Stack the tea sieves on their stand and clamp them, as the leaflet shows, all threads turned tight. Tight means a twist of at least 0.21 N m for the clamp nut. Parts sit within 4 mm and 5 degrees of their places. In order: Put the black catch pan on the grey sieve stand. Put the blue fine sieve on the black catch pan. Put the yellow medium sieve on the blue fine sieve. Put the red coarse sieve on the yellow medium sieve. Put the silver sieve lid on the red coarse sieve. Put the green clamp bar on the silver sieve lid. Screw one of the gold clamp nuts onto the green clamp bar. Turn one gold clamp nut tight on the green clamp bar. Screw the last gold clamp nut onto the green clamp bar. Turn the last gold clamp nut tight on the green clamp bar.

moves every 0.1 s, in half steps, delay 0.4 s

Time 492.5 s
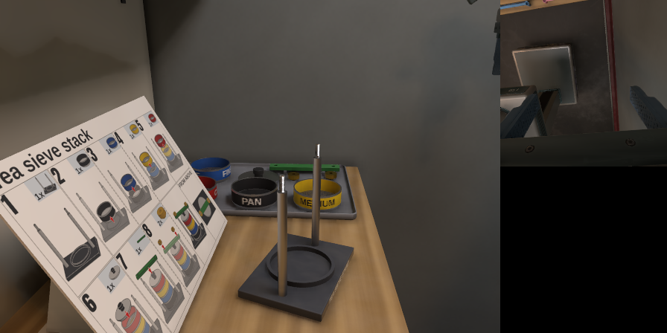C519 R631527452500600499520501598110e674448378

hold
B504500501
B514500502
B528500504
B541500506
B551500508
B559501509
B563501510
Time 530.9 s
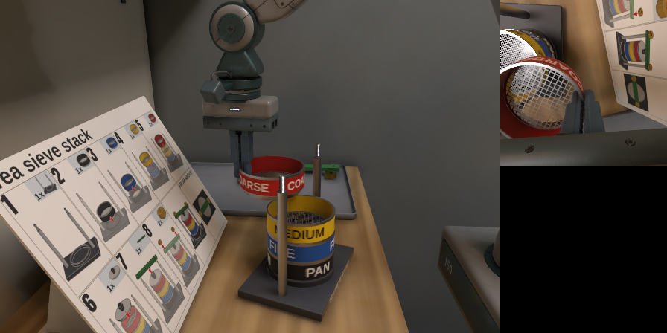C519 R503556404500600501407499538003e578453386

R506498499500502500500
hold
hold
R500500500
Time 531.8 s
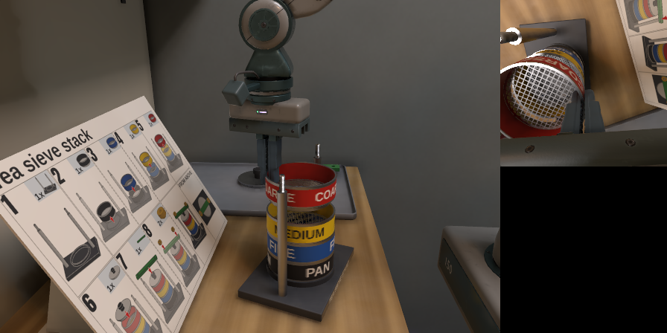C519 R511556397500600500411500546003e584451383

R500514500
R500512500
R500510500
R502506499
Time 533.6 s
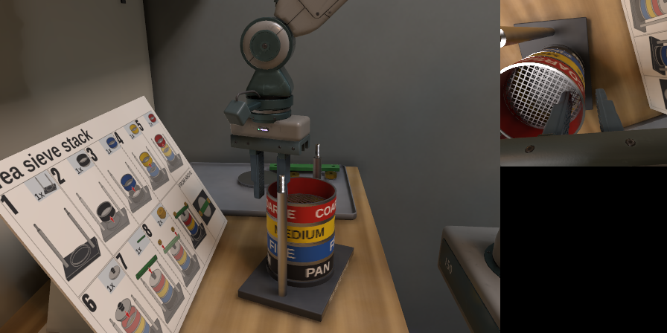C519 R511560397500600500411500546029e582452384

R498500583500536500522
R495510596500538500500
R490514604500538500500
R490516604500538500500
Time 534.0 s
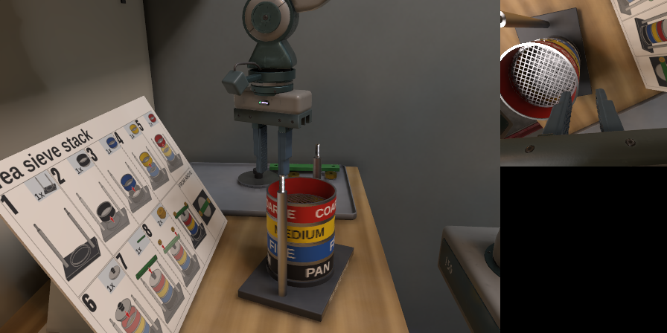C519 R512553406500600500419500559029e585451384

R491520601500538500500
R494524599500538500500
R495526601500540500500
R494528602502540499500
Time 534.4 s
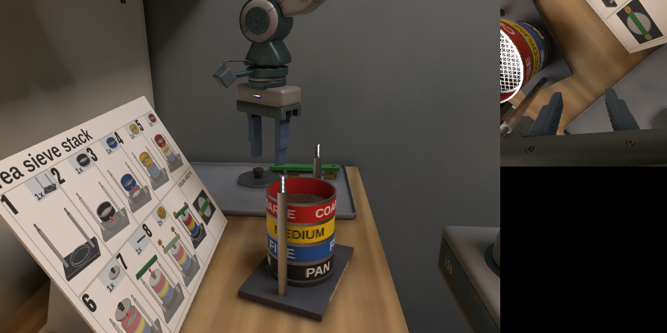C519 R511555427500600500439500579051e579454392

R494528602502538499500
R494530602501538502500
R494532602501538502500
R496534603503538501500
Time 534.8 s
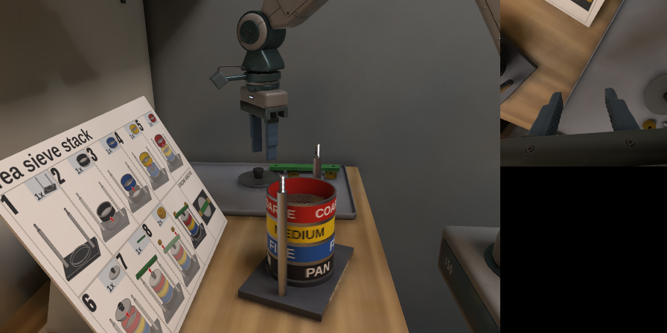C519 R510560448500600499464501593051e570460402

R495534601500538500500
R495534596500536500500
R495534589501532502500
R496526570503524501500
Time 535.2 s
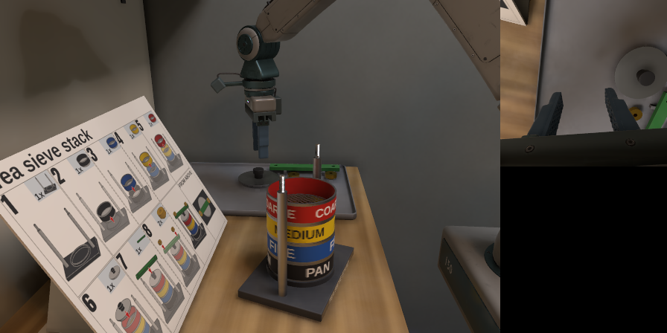C519 R508567469500600500491500600051e563469413

R498518550503518501500
R499510529500512500500
R499506514500506500500
R500502507
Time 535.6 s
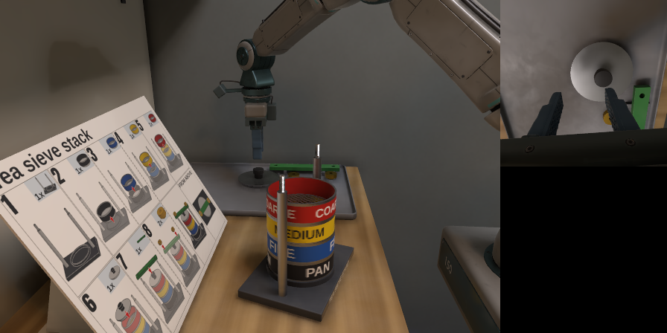C519 R508574488500600500514500599051e557480424

hold
hold
R500520500
R500540500e488514503
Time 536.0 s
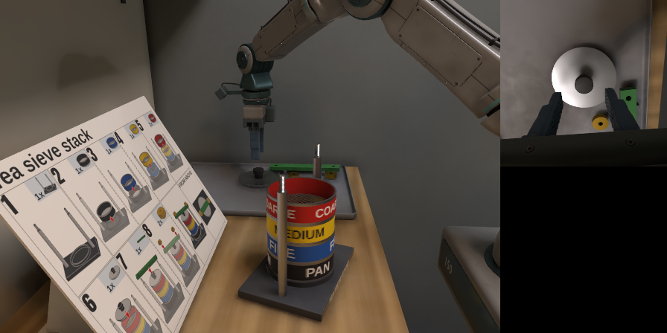C519 R507575492500600500520500598051e556484427

R500550500e486518504
R500546500
R502542499
R500534500
R500520500
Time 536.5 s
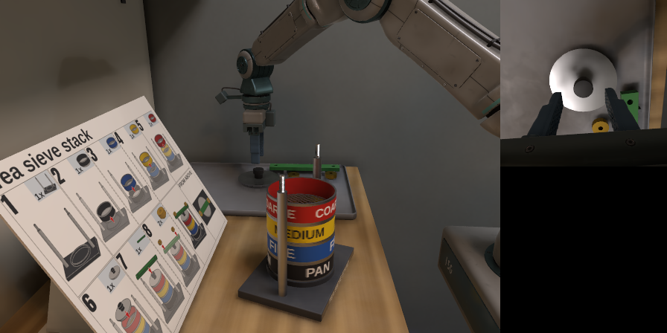C519 R507581492500600500520500598051e554486428

R500506500
hold
R500500500500500500460
R500500500500500500460
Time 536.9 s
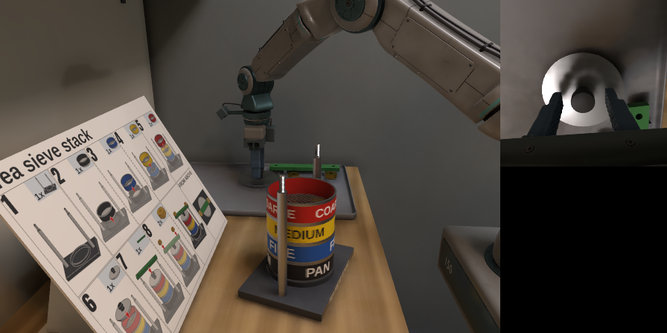C519 R507589492500600500520500598051e553489430

R500500500500500500466
hold
hold
hold
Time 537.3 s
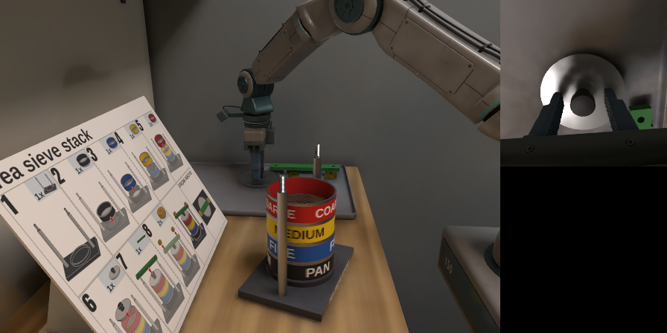C519 R507589492500600500520500598027e553489430

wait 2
R498478489
R496456477500502500500
R490440452
R484444428500502500500
R481450411500502500500
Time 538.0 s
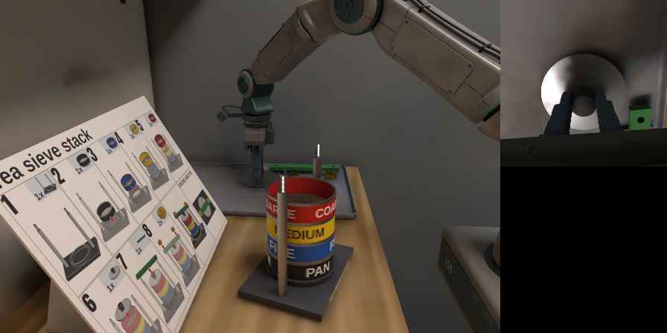C519 R507588492500600500520500598027e553488429

R481458402500504500500
R484464400
R491466400499504498500
R506464417499506498500
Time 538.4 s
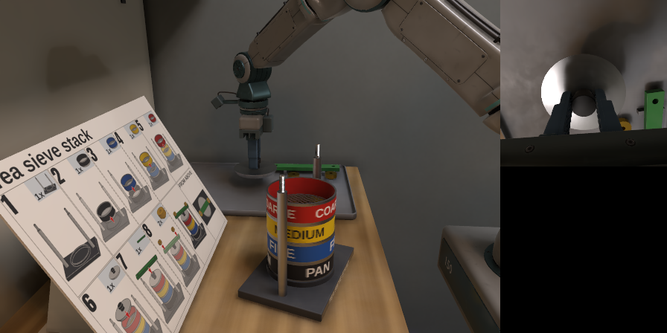C519 R504576478500600501521500598027e555478418

R519462435498508501500
R523462437498508501500
R518462429500508500500
R508460413499508498500
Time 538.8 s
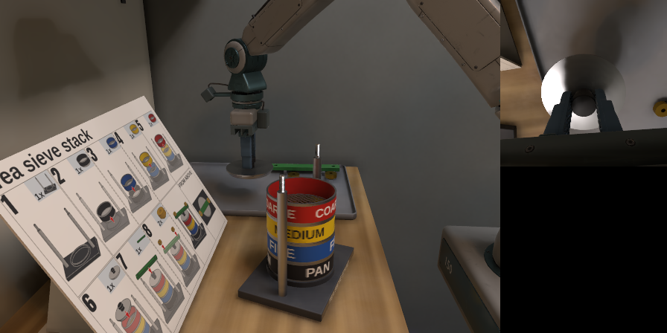C519 R503569458500600501524499597027e558468405

R508458404499510498500
R510456401499510498500
R512454399500508500500
R514456398498508501500
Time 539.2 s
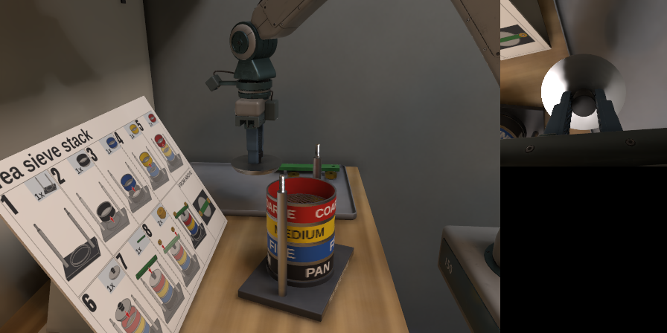C519 R506561443500600500530500595027e566460395

R515462397498510501500
R519474395499510498500
R523484395499508498500
R535490402499506498500
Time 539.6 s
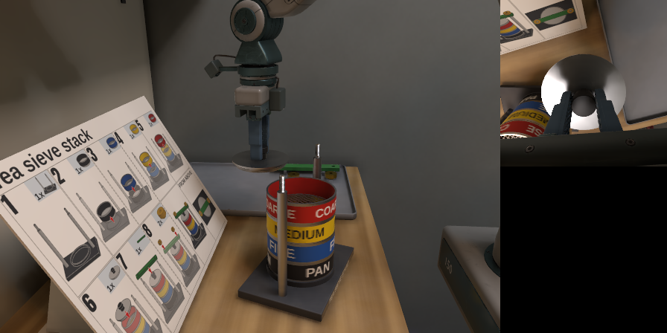C519 R509552422500600501537500593027e577453385

R543494416500506500500
R544496441500506500500
R539498465
R526498482497502499500
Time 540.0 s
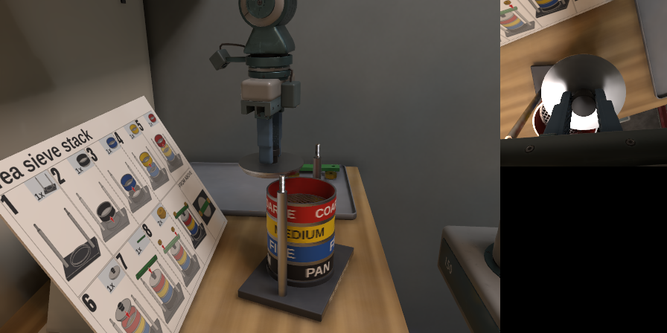C519 R514548400500600500542500591027e588449378

R515500493
R506500499
hold
hold
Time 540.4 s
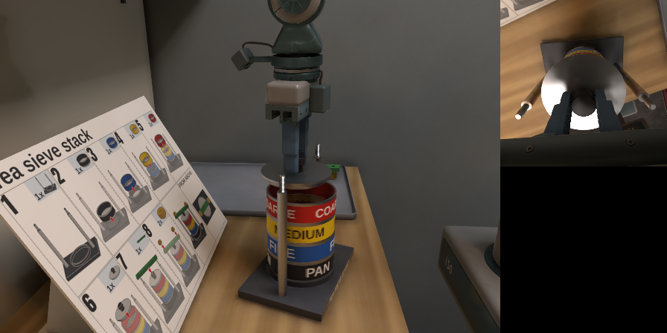C519 R522548391500600500545500589027e597448376

hold
R500510500
R500520500
R498524501
R498518501
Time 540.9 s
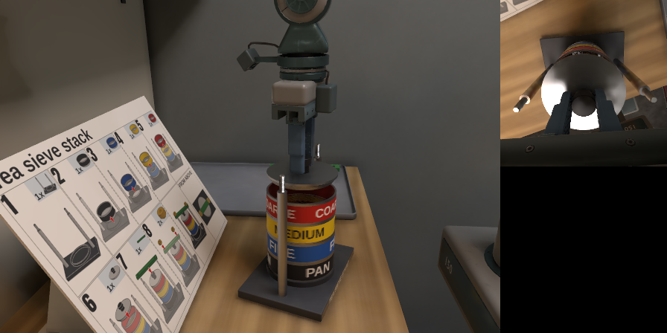C519 R522548391500600500545500589027e598448376

R500514500
R500512500
R500510500
R500506500
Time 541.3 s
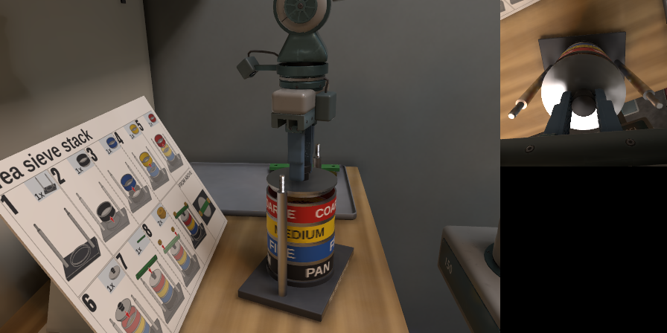C519 R522552391500600500545500589027e595448376

R500502500
hold
R500500500
hold
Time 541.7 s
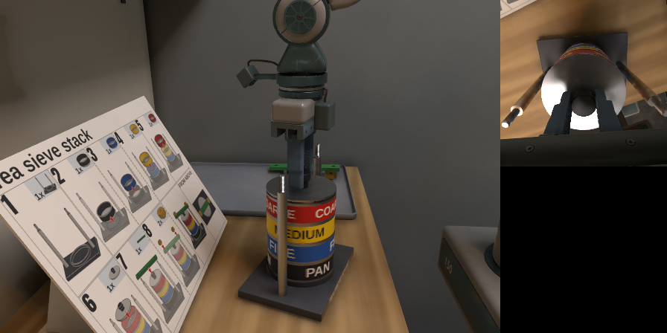C519 R522554391500600500545500589027e594448376

R500500500500500500523
hold
hold
hold
hold
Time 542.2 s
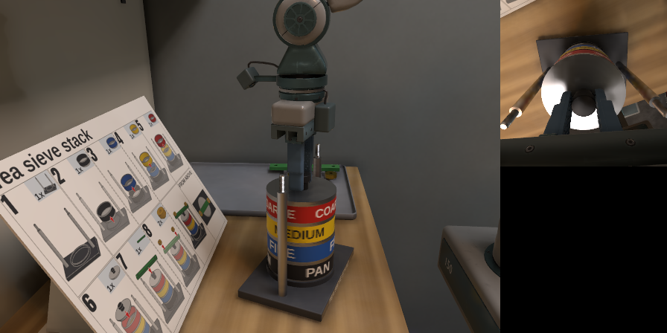C519 R522554391500600500545500589043e594448376

hold
R501476502
R498454504
R495452510500498500500
R489468521500494500500
R486490543500492500500
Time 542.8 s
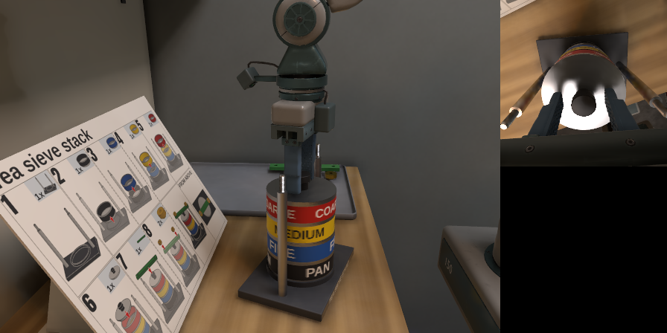C519 R522553391500600500545500589050e595448376

R490508564500492500500
R497520588500490500500
R505524602502490499486
R513528607502490499500
